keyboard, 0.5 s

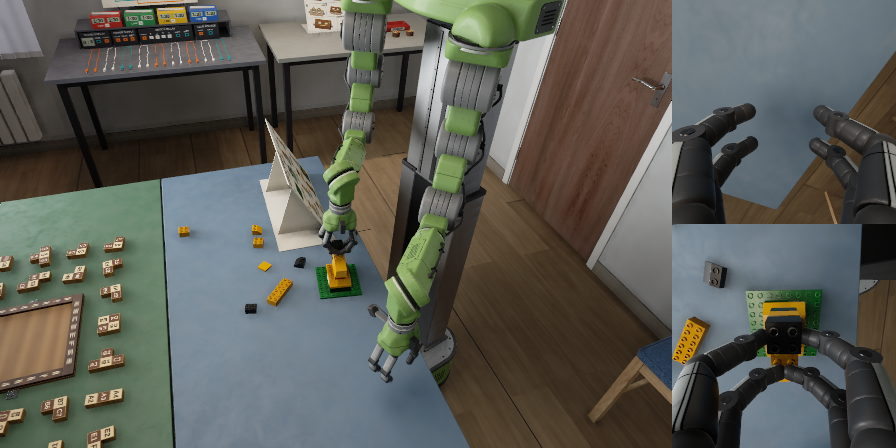R 29 945 1000, 0 100 0, 99 0 16, 25, tips 19 -20 146, 18 21 146, -18 5 141, -18 -5 141. L 157 954 623, 0 100 0, 74 0 67, 53, tips 19 35 146, 18 -35 146, -18 -34 146, -18 35 147. Base. Camera 1074, 2 65 76, 100 -2 0

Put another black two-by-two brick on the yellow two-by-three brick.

R> f12 w3 k8 l1 x15 L> w1
